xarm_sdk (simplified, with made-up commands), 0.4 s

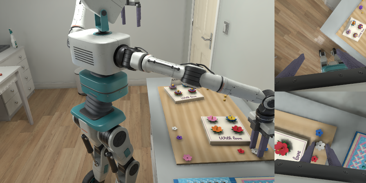R 231 -803 864, 2 -2 -100, -62 -78 0, 42. L 419 135 1280, 0 0 -100, 0 -100 0, 128. Base. Camera -651 -944 1560, 63 62 -46, 69 -73 -3
right.set_servo_cartesian([231.3, -802.5, 864.2, 179.8, -1.7, -38.4])
right.set_gripper_position(281)
left.set_servo_cartesian([419.1, 135.2, 1280.2, 180.0, 0.0, 0.0])
left.set_gripper_position(850)
base.move(0.0, 0.0, 0.0)

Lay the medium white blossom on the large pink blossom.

right.set_servo_cartesian([231.3, -802.5, 864.6, 179.8, -1.7, -38.4])
right.set_gripper_position(218)
